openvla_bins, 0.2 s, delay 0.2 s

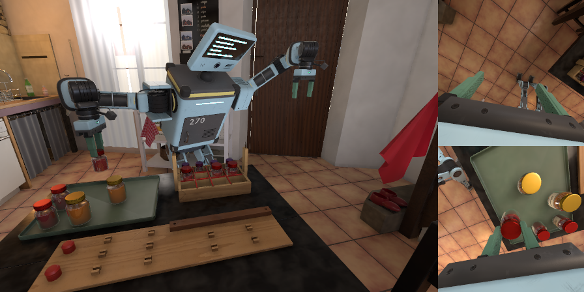R -441 18 714, 1 94 35, 8 34 -94, 39. L 419 -257 993, 1 94 33, -84 19 -51, 110. Base. Camera 1172, -1 -94 -33

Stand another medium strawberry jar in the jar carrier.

173 132 121 128 103 120 1 128 128 128 128 128 128 255 128 128 128
